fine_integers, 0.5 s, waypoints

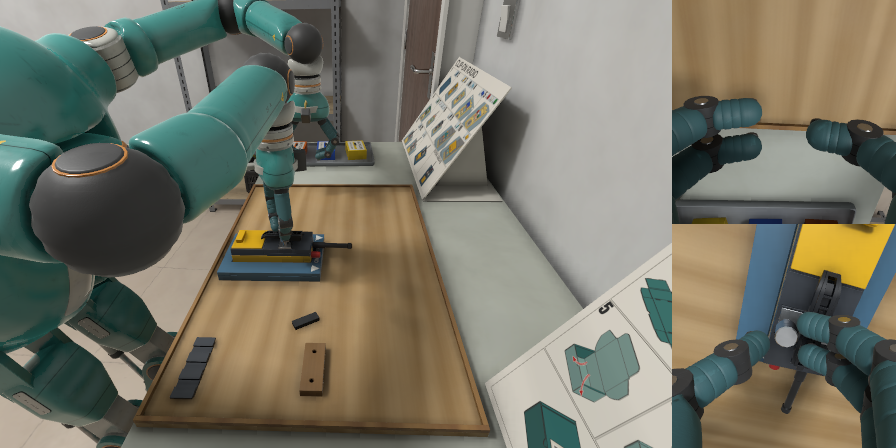R 439 -5 97, 0 0 -100, -31 95 0, 17, tips 0 -18 145, 12 16 146, -12 17 147. L 461 258 115, 0 0 -100, -100 0 0, 25, tips 0 21 129, 12 -20 131, -12 -20 130. Base. Camera 553 -517 430, -4 84 -54, 100 4 -2
43897,-476,9655,4960,-31012,-7,1712,0,-1782,14509,1152,1630,14638,-1152,1650,14717,46136,25800,11517,-22233,22185,39,2473,0,2148,12904,1151,-2030,13053,-1151,-2040,13044,0,0,0

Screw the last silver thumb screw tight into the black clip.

44059,-212,9655,20283,-23969,-6,1770,0,-1787,14504,1152,1639,14641,-1152,1662,14712,46145,25800,11527,-22232,22185,35,2516,0,2140,12922,1151,-2066,13047,-1151,-2077,13038,4,-2,0
